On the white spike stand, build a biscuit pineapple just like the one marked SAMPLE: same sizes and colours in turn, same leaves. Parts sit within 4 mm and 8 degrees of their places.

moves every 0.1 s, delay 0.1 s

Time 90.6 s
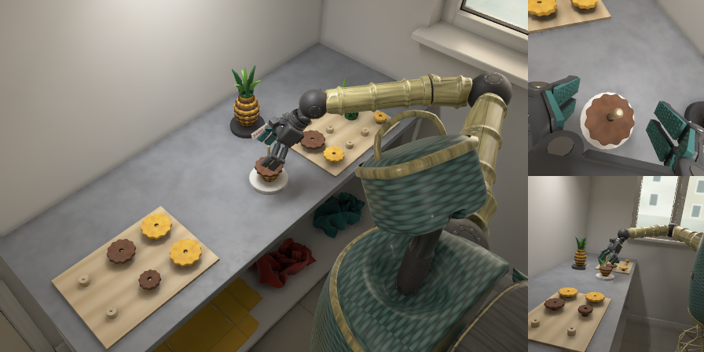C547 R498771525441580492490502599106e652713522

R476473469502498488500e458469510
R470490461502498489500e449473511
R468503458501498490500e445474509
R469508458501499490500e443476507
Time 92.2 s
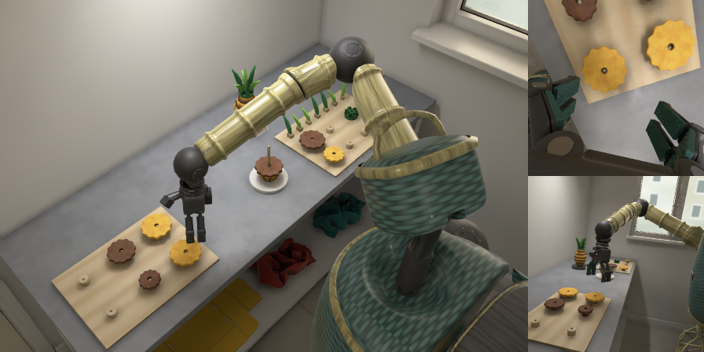C547 R447777458495600499482500598106e553681515

R485516479501500496500e468507486
R490512487
R496506494500500500500
R499501497500499500500
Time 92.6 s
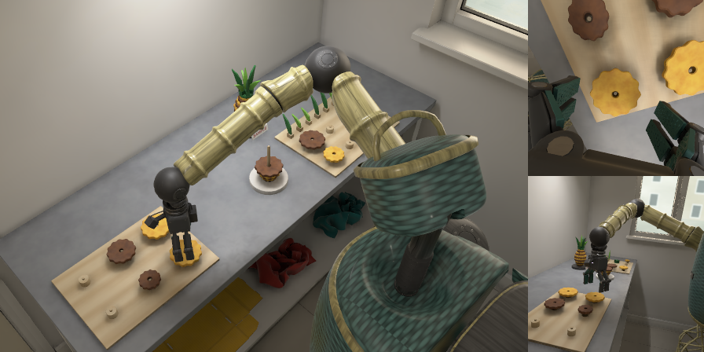C547 R441783449500600500482500598106e537683509

hold
hold
R501506502
R501513502
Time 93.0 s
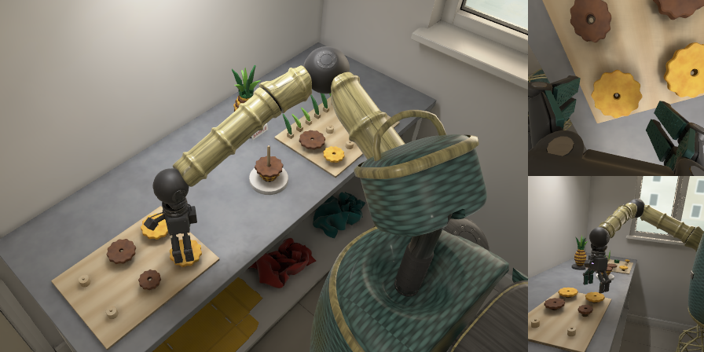C547 R441783449500600500481500598106e537683508

R500519501500499500500
R500521500e495513502
R501518499
R501513500
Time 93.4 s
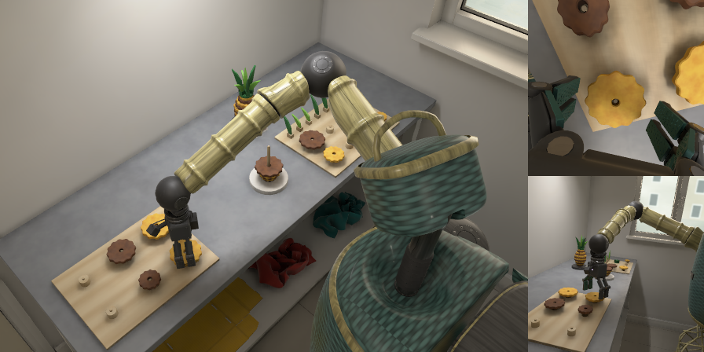C547 R441791450500600500480500598106e535687509

R500506500
hold
hold
R500500499
hold
